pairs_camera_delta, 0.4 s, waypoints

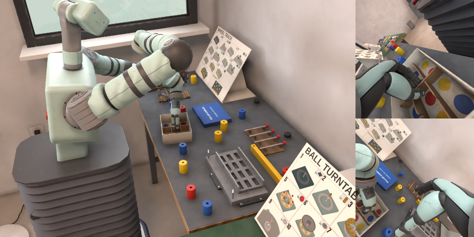R -20 -144 1332, 6 85 52, 96 -20 21, 81, tips 13 -10 103, 18 89 104, 3 90 105. L -11 34 1533, 5 88 47, -5 -47 88, 12, tips 13 -27 105, 18 -52 105, 4 -52 105. Base. Camera 1648, -6 -85 -53

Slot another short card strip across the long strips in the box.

R: position x=+0 y=+0 z=+0 rotation rx=+0.1 ry=+0.0 rz=+0.0 | L: position x=-6 y=-52 z=+2 grip=+5 thumb thumb_x=+0 thumb_y=+3 thumb_z=+0 index index_x=+0 index_y=-2 index_z=+0 middle middle_x=+0 middle_y=-3 middle_z=+0 | base forward=+0 left=+0 turn_left=+0.1
